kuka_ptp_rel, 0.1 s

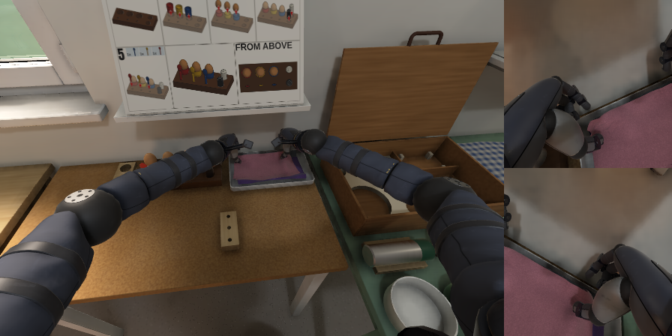R joints 57 40 -69 73 -147 37 -126, 724 -255 62, 27 13 -95, 96 -6 27, 26, tips 15 19 125, 15 75 125, 6 44 74, -10 40 66, -22 39 59. L joints 70 1 -92 47 33 -29 75, 734 -93 61, 22 -35 -91, -96 11 -27, 27, tips 15 -18 124, 15 -76 125, 6 -44 74, -10 -40 66, -22 -39 59. Torso joints 664. Base. Head -12 46. Camera 129 -17 616, 68 -14 -72, -21 -98 0

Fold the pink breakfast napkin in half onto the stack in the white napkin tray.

R: PTP_REL {A1 0.00, A2 0.35, A3 0.10, A4 0.83, A5 -0.12, A6 0.49, A7 0.27}
R: GRIP(29.0)
L: PTP_REL {A1 0.18, A2 0.66, A3 0.23, A4 1.58, A5 -0.48, A6 -0.92, A7 0.52}
L: GRIP(29.7)
